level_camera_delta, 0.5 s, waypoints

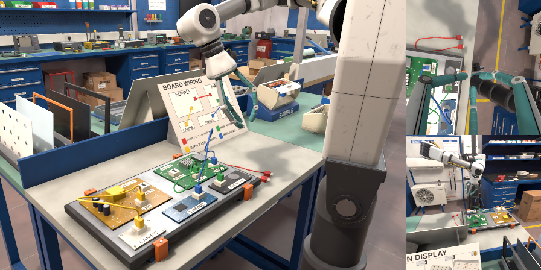R 122 287 841, 44 90 -3, 40 -23 -89, 29, tips 0 -21 199, 18 10 199, -18 10 200. Base. Camera 1377, 1 37 93, 100 -2 0

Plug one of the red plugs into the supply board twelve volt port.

R569650625492539459499t500500500i499500500m500500500 B500500500
